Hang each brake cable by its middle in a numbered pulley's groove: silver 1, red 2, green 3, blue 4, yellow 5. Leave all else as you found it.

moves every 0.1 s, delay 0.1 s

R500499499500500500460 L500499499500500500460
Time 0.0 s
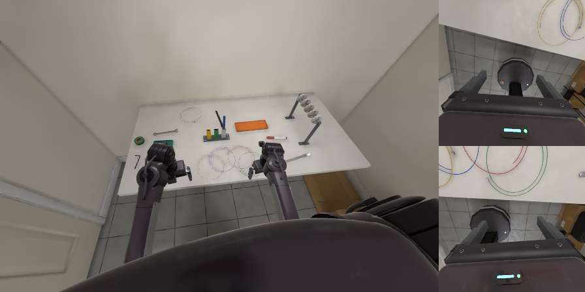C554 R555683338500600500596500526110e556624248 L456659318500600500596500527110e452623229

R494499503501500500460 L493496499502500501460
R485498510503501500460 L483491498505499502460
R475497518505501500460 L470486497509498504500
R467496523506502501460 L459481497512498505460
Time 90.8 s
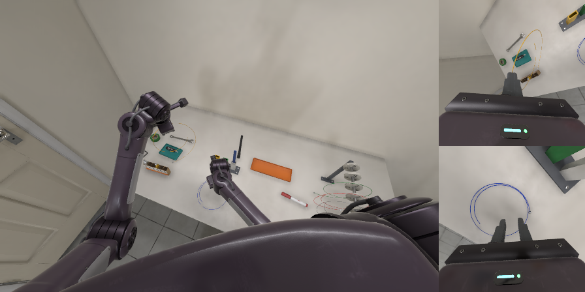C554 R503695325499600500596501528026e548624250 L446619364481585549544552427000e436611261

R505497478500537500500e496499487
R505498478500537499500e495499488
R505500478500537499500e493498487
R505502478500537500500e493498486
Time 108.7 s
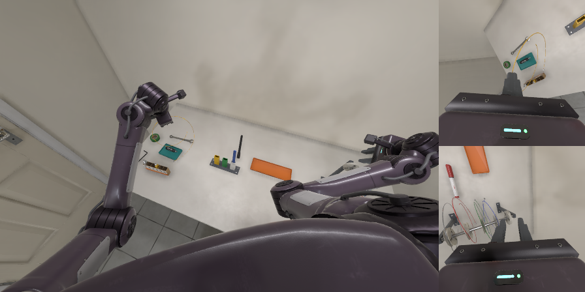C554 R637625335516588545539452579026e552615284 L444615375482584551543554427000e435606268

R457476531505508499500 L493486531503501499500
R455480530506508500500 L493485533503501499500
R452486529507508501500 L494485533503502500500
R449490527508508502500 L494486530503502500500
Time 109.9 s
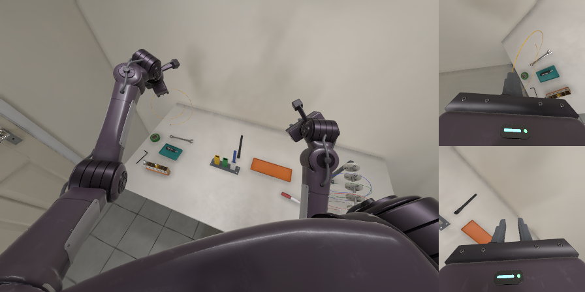C554 R578613362516562577579445528026e557624242 L438603403485580558542559430000e434583286

R491500501504501503500 L500499499
R496500499501500501500
R500499498
hold
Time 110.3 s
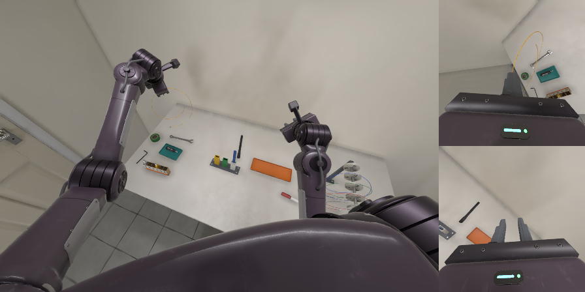C554 R574613363514559580582447524026e560623238 L438603404485580559542559430000e434583286

hold
hold
hold
R500500499
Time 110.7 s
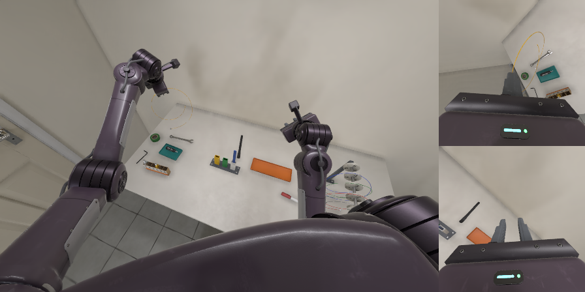C554 R574613363514558580582447524026e558623239 L438603404485580559542559430000e434583286

R501500499 L499498497
hold
R500499498
hold
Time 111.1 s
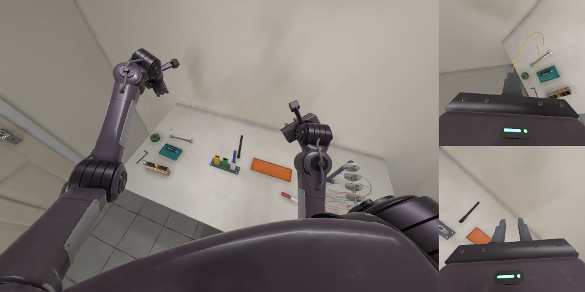C554 R575613363514559580582447524026e558623239 L438603403485580559542559431000e434583286

hold
hold
B499497497
B497492491
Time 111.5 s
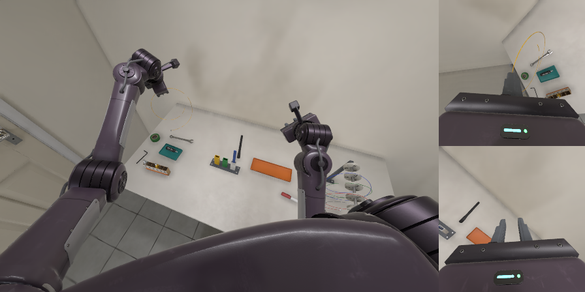C554 R575613363514559580582447524026e558623239 L438603403485580559542559430000e434583286

B495484483
B493476475
B490469467
B488463460
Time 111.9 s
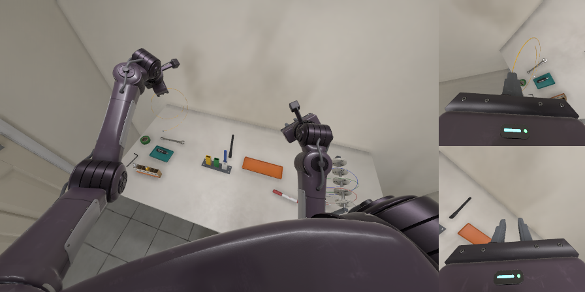C554 R575613363515558580581447524026e559623238 L439603403486580559542559430000e436583286

B486457454
B483452449
B481448445
B480445441
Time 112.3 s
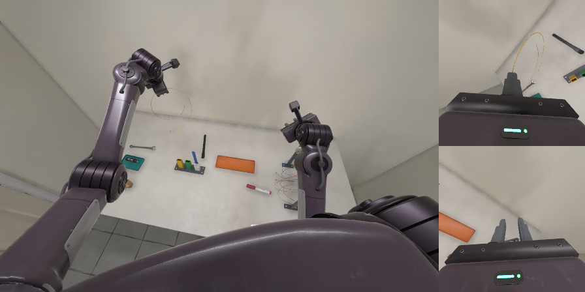C554 R575613362514559580581447524026e559623238 L439603403486580558542559430000e435584285

B480443439
B479441437
B479441436
B479442437
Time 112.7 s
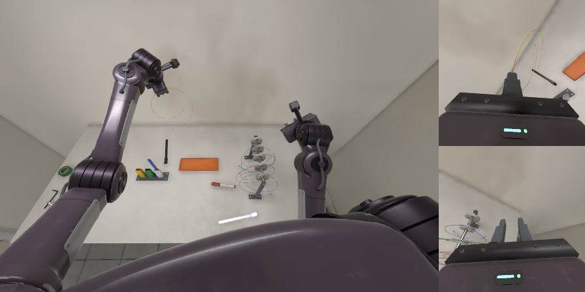C554 R575613362514559580582447524026e554623239 L438603403485580558542559430000e429584283

B480443439
B481446442
B482449446
B483453450
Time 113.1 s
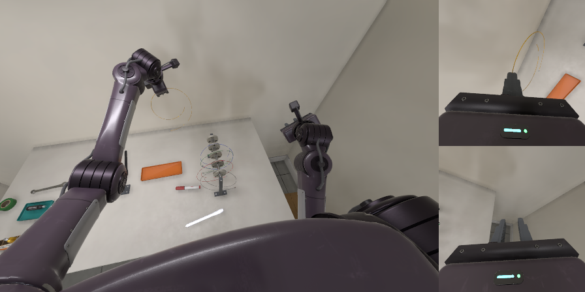C554 R574613363514559580582447524026e557623238 L438603403485580558541559430000e433584285

B486459456
B488465462
B491471469
L496500498 B493478477
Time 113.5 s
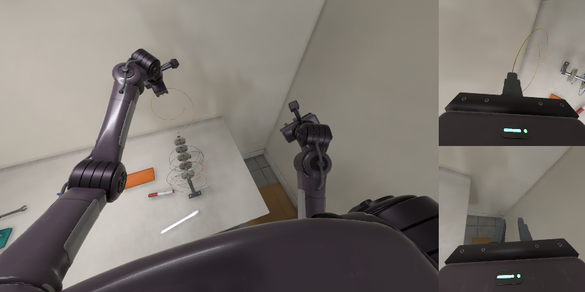C554 R574613363514559580582448524026e555623239 L437603403485580558541559430000e430584285

B496486485
B498493492
hold
hold
